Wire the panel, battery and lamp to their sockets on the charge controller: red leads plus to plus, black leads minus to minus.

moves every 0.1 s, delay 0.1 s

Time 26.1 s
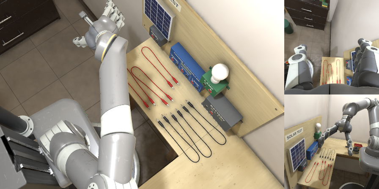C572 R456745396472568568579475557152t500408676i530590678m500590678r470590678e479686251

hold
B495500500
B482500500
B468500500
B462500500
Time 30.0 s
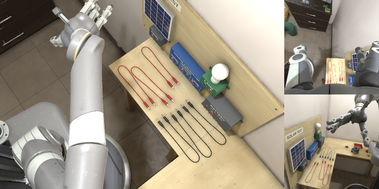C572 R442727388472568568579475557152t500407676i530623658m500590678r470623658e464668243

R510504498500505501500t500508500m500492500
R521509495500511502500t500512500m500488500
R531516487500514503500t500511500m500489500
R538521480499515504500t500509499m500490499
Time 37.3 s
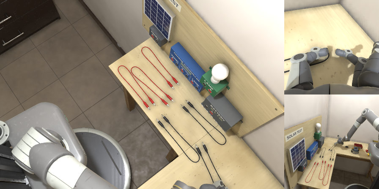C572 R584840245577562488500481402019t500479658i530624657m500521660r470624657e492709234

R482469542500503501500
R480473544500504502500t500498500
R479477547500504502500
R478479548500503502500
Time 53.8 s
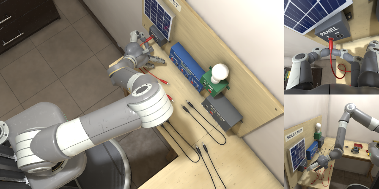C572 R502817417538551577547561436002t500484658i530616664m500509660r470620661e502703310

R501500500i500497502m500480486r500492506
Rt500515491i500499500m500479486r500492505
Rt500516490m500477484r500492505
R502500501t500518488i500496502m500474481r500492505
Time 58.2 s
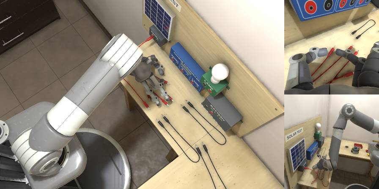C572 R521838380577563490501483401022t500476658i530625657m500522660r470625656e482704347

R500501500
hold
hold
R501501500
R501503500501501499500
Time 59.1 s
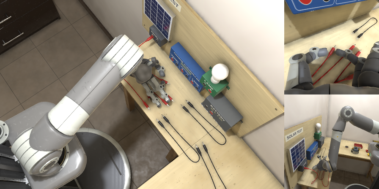C572 R522841380578562490500484401022t500476658i530625657m500522660r470625656e482708348

R501506499
R502506499
R502505499
R502504499
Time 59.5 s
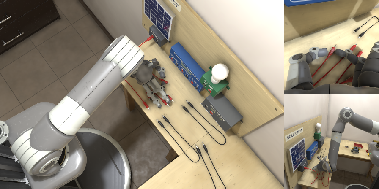C572 R523844379578562490500484401022t500476658i530625657m500522660r470625656e483710349

R501504499
hold
R500501500
hold
R500501500
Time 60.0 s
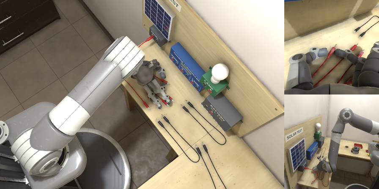C572 R524845379578562490500485401022t500477658i530625657m500522660r470625656e483711349

hold
R500502500500501500500t500505500m500495500
R500503499500506500500
R501504498499510500500
R501504498499511500500t500503500m500495500
R501504497499512500500t500503500
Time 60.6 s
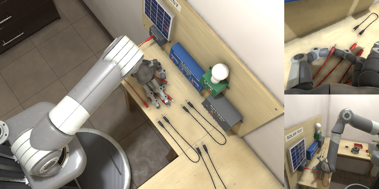C572 R523845379577562485493485401013t500481657i530625657m500517660r470625656e483712350

R502504498498512500500m500495500e499511505
R501503498498510500500t500503501m500495500
R501503498499506500500t500503501m500501500
Rt500504498i500499501m500493495r500498502
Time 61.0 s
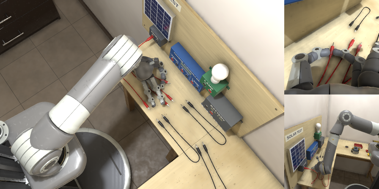C572 R523845379574562473477486404006t500483657i530625657m500513660r470625656e482715352

Rt500510493i500496504m500480487r500493506
R501502498t500517489i500492507m500471479
R501499498t500518488i500491507m500470478r500493506
R501495499t500520487i500492507m500469478r500492506
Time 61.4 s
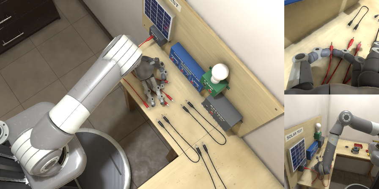C572 R523845379573562472475485404004t500484657i530621660m500512659r470622659e482715352

R501491499i500492506r500492506
R500489500i500492505m500470478r500492506
R500489500t500517488i500492505m500474482r500492505
R500491500t500514490i500492505m500479486r500492505
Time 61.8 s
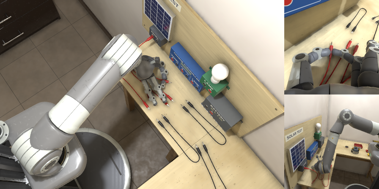C572 R524842378573562471475485404003t500484658i530610668m500511660r470613666e481712352

Rt500511493i500492505m500484491r500492505
Rt500510493i500492504m500486491r500492505
Ri500497502r500492505
hold
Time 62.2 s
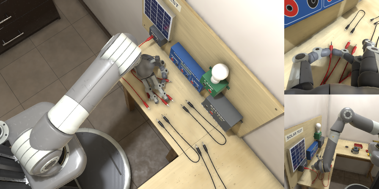C572 R524840378573562471475485404003t500484658i530600675m500511660r470603672e481710351

R497497499i500499500
R490490495501499500500i500502499r500499500
R483481493503497500500i500501499r500500499e497476491
R480470492507494501500i500500499e496463483
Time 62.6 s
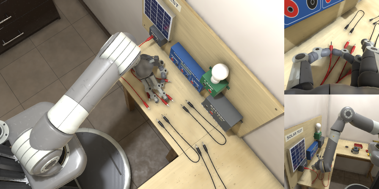C572 R522838378573562472476485404003t500484658i530599675m500511660r470598676e480708351

R483465493509492501500i500500499m500485491r500498501e495456476
R489470495511491501500t500512492i500498501m500483489r500497501e498461473
R495478497512490501500i500495502m500483490e501470472
R499484498513488501500t500513491m500481488r500498501
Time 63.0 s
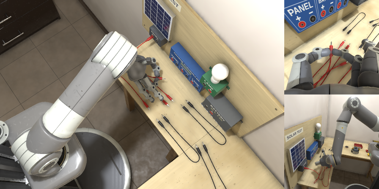C572 R514825375575566490487498401003t500484658i530600674m500511660r470596676e478691341

R501488497513488501500t500511493m500484491r500498501
R501490498513488501500t500512492m500483490r500499500
R502491499513488501500t500514491m500480487
R503491498512487501500t500516489m500477484r500501500
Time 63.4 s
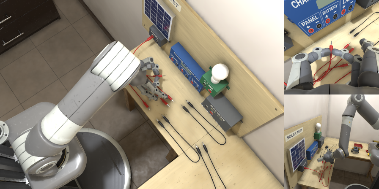C572 R514819375574566513503516401003t500484658i530594676m500511660r470594677e481683329

R503491498512487502500t500518488m500474482
R503491498512487502500t500520486m500471479
R503491499512486502500t500521485m500470477
R502493500512486503500
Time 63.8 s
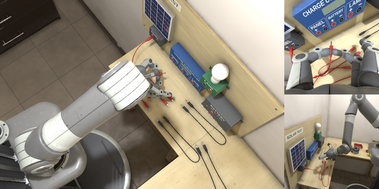C572 R515815375567562541523536409003t500485658i530594676m500511661r470595677e486680314

R502496501512488505500
R501499503513489506500
R501502505514489505500
R503504507514489505500
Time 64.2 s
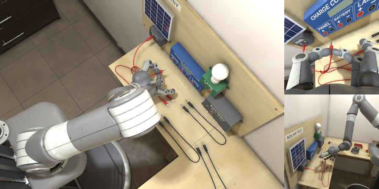C572 R515812377553556563535553423003t500485658i530594676m500511661r470594677e493683297

R506505509514490506500
R511506512513491506500
R515506513511492505500
R516506512508494503500
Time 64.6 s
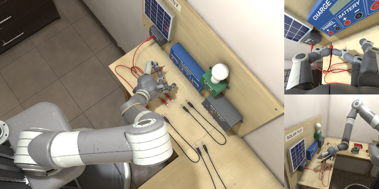C572 R516814381539545580540570441003t500485658i530594676m500511661r470594677e501695282

R514504509505497501500
R508502505t500519486m500472480r500499500
R504501502501499500500t500517488i500499501m500475483
R501500501t500514490i500495502m500479487r500496502
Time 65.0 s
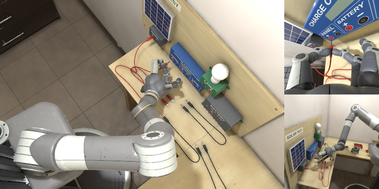C572 R521815385533539586541576449003t500485658i530594676m500511661r470594677e505702277

Rt500511492m500485491r500496502
Rt500510493i500498501r500498501
Ri500502499r500501499
R501500501
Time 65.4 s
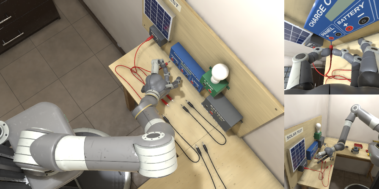C572 R522815385532539586542576450003t500485658i530590678m500511661r470590678e505703277

R502499503499501502500i500503499r500503498
R503498504498502503500
R504498504499502502500
R505499504
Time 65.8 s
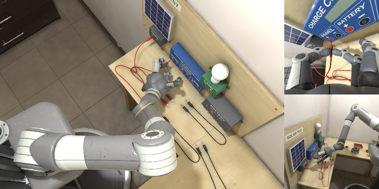C572 R523815386532541585539576448003t500485658i530594677m500511661r470593677e504701278

R505500503
R503500502
R502500502
hold
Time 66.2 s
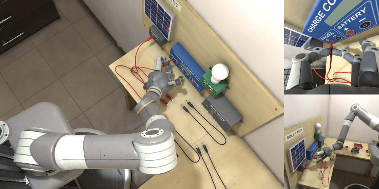C572 R524815388533541585538577448003t500485658i530594677m500511661r470594676e504701279

hold
R504499503
R507499505e500499505
R508499506t500511492m500484490r500501500e500499506
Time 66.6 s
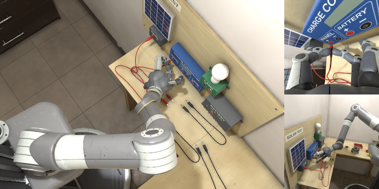C572 R525815388533541585538577448003t500485658i530594677m500512661r470594676e505702279

R507500506t500513491i500501499m500480488
R506500505t500515490m500477485
R506500505t500516489m500474482
R505500504t500518487m500471479
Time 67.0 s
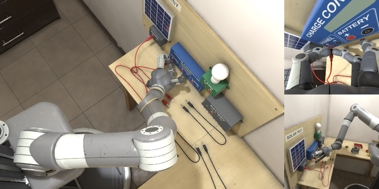C572 R528815390533541585538577448003t500485657i530594676m500512661r470595676e505702281

R505500503t500520486m500468476
hold
hold
hold
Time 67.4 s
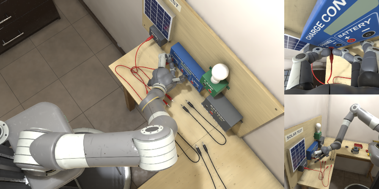C572 R529815391533541585538577448003t500485657i530595676m500512661r470595676e505702281

R501501500t500515490m500475483
R500501499t500505497m500490495
R497502497t500499500m500501500
R494502495t500498500m500502500
R490502492t500497500m500504500
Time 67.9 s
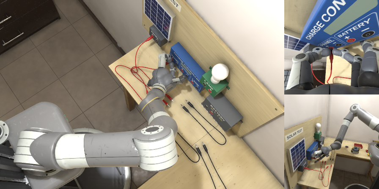C572 R529815391533541585538577448003t500485658i530595676m500512661r470595676e505702281

R488501491499499500500t500496499m500505500
R489502494t500495500i500514493m500505500r500514493
R492503498t500497500i500517491m500503499r500520489
R496503501t500499500i500516490r500522486
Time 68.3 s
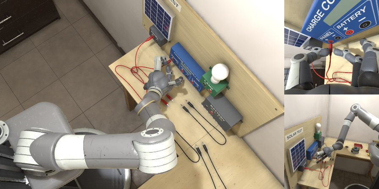C572 R524816388532542585539576448012t500481657i530598674m500517661r470598675e505702279

R497503502i500516489r500515489
R498502502t500501501i500513491r500510492
Ri500509493r500506495
Rr500504497
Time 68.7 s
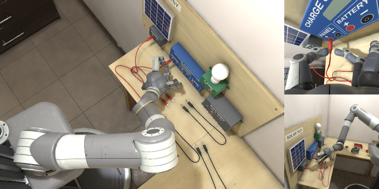C572 R522817388532542585539576448015t500480657i530621660m500518660r470621660e505703280

Ri500502498
Rt500504500i500502498m500496500r500501499
Rt500505500m500495500
Rt500505500m500495500
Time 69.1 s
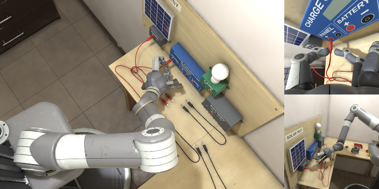C572 R522817388532542585539576448011t500482658i530622659m500516660r470624658e505703280

Rt500499500m500495500
Rm500495500
Rm500495500
Rt500505498i500502498m500494497r500502498
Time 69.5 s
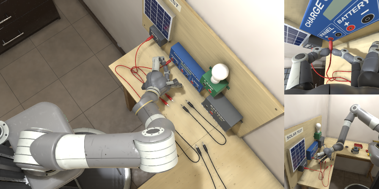C572 R522817388532542585539576448004t500482658i530622659m500510660r470622660e505703280

Rt500513493i500499501m500484489r500499501
Rt500517490i500494505m500478484r500495504
Ri500492507m500478483r500492506
Rt500518489i500491507m500475482r500492506
Rt500520487i500493505m500472479r500492506
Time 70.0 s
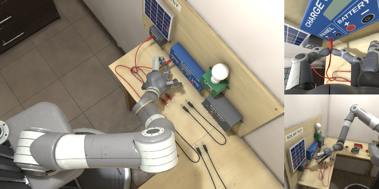C572 R522817388532542585539576448003t500483659i530617664m500510661r470616664e505703280

Rt500522486i500495503m500469476r500492505
R502500501t500523485m500468474
R504500503t500523484i500501500m500467473e500499505
R506500504r500495503
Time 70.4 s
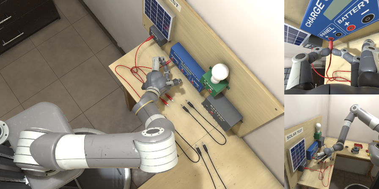C572 R522817388532542585539576448003t500484659i530605672m500510661r470606671e505703280

R508501505r500493503
R510501506i500499500r500494503
R512500508i500497502r500496502
R512501508i500496502r500495502
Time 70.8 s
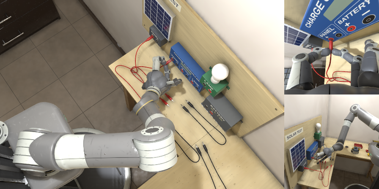C572 R523817389532542585539576448003t500484659i530607670m500510661r470600674e505703281

R509501506i500496502
hold
Ri500497502
Ri500496502
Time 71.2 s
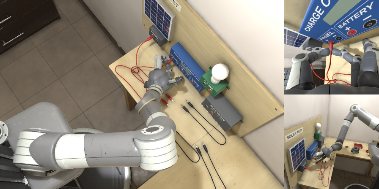C572 R525817390532542585539576448003t500484659i530602673m500510661r470595676e505703281

hold
R505501503t500518489i500499500m500473481
R503501501t500506497i500502499m500490495
R500501499t500499500i500503499m500501500
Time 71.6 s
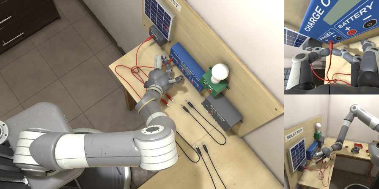C572 R525817390532542585539576448003t500484659i530598675m500510661r470594676e505703281

R499501499t500498500m500502500
R500501499t500497500m500504500
Rt500496500m500505500
R499499498t500491499i500511493m500510499r500514493
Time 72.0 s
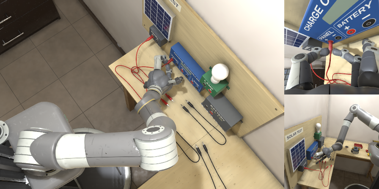C572 R525817390532542585539576448008t500481659i530601674m500513661r470594676e505703281

R491494489499499499500t500491498i500517489r500520489
R482487479499498497500t500496499i500516489r500520488e491481490
R476476474498498497500t500501500i500510492m500502500r500516489e483468489
R475468474496499497500i500508493r500511491e474455490
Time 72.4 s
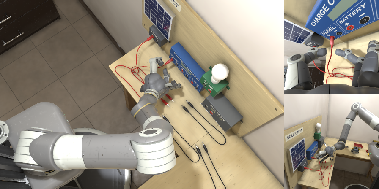C572 R519813383532542585541574447024t500474658i530618663m500521660r470615665e503699278

R481470478490501496500r500507494
R490478482485503495500i500505496r500503497
R497487488482504495500t500501500i500505496r500503497
R501493490482504495500i500505496r500505496
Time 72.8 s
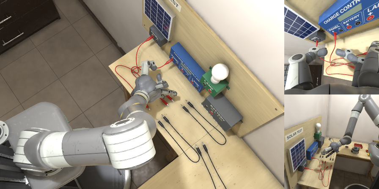C572 R512802374537554575544561434022t500476658i530621660m500522660r470621660e489677280

R503496491482505496500
R504498491481505496500r500504496
R505499491481504496500r500501499
R506500491481504496500
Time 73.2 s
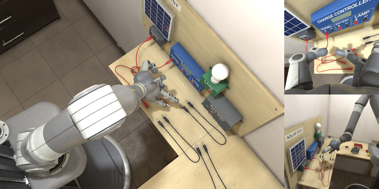C572 R514801369545570556542538418022t500476658i530625657m500522660r470625657e472662295

R506501491481503496500e470488529
R506501491481502497500e475492524
R506502490481500499500e479495523
R506502490482498499500e481497522
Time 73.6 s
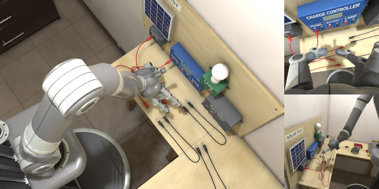C572 R517802363550580533541512410022t500476658i530625657m500522660r470625657e460656307

R506504490484496501500
R505504489487493503500
R505504489489490505500
R504504487490487506500
